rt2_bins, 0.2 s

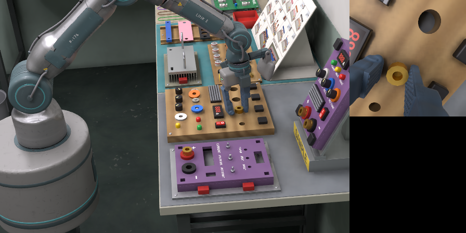R 653 -115 836, 7 -1 -100, 100 -3 7, 34. Base. Camera 1 -1546 1827, 24 81 -54, 94 -33 -7

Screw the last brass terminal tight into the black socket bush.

0 128 128 127 129 128 128 206 128 128 128
